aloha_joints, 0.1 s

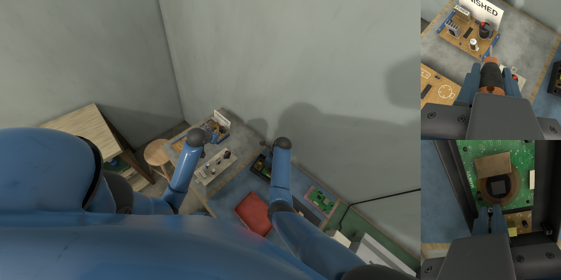R joints -2 19 79 0 -98 115, 553 -201 826, 0 0 -100, -92 39 0, 8. L joints -10 0 131 0 -88 0, 525 137 1027, 67 -12 -73, -17 -99 0, 33. Torso joints 708. Base. Camera 98 22 1622, 54 17 -83, 30 -95 0
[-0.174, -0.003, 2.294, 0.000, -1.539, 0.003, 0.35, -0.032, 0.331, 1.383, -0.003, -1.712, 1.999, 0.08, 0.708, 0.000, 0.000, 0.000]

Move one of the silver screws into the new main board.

[-0.174, -0.004, 2.296, 0.000, -1.539, 0.003, 0.24, -0.030, 0.332, 1.447, -0.003, -1.777, 1.996, 0.06, 0.708, 0.000, 0.000, 0.000]
